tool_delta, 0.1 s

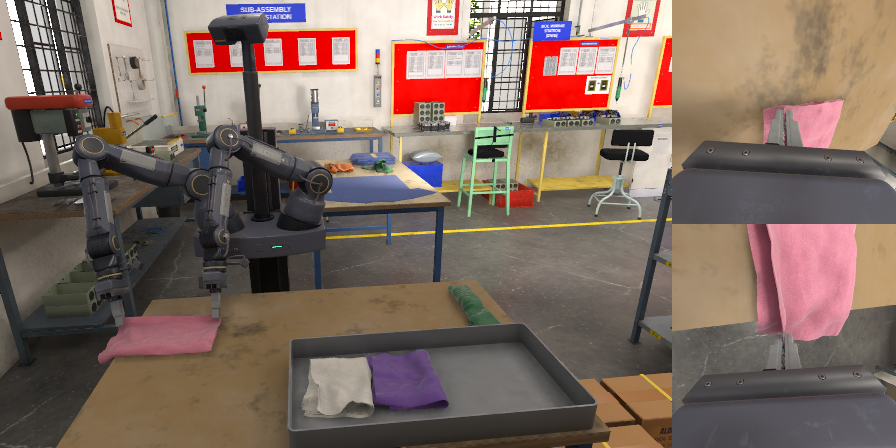R -631 642 1087, 24 89 -38, 8 -41 -91, 2. L -364 638 1111, 4 89 -45, 8 -45 -89, 2. Base. Camera 665, -1 32 95, 100 3 0

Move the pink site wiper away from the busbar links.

R500498500500500500498 L499498500500500500499 B500500500
